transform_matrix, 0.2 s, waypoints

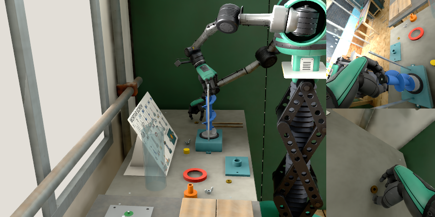R 524 -260 31, 0 0 -100, 97 -25 0, 26, tips 15 18 124, 15 75 125, 6 43 74, -10 40 66, -21 39 59. L 406 38 279, -18 -14 -97, 62 -79 0, 22, tips 15 -27 124, 24 -65 126, 6 -63 125, -10 -40 64, -21 -39 58. Base. Camera 165 1783 795, 25 -91 -32, -97 -25 -5
right matrix: 0.253 0.968 0.004 0.524 0.968 -0.253 -0.002 -0.260 -0.001 0.004 -1.000 0.031; gripper: 0.026; thumb: 0.015 0.018 0.124; index: 0.015 0.075 0.125; middle: 0.006 0.043 0.074; ring: -0.010 0.040 0.066; little: -0.021 0.039 0.059
left matrix: 0.766 0.617 -0.177 0.406 0.602 -0.787 -0.139 0.038 -0.225 0.000 -0.974 0.279; gripper: 0.022; thumb: 0.015 -0.027 0.124; index: 0.024 -0.065 0.126; middle: 0.006 -0.063 0.125; ring: -0.010 -0.040 0.064; little: -0.021 -0.039 0.058
base: 0.000 0.000 0.000

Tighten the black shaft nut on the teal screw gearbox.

right matrix: 0.253 0.968 0.004 0.524 0.968 -0.253 -0.001 -0.261 0.000 0.005 -1.000 0.031; middle: 0.006 0.044 0.074; ring: -0.010 0.040 0.065; little: -0.022 0.039 0.060
left matrix: 0.816 0.547 -0.189 0.407 0.533 -0.837 -0.123 0.039 -0.225 0.000 -0.974 0.280; gripper: 0.007; thumb: 0.017 -0.040 0.120; index: 0.023 -0.057 0.124; middle: 0.006 -0.054 0.122; ring: -0.010 -0.040 0.061; little: -0.020 -0.040 0.056
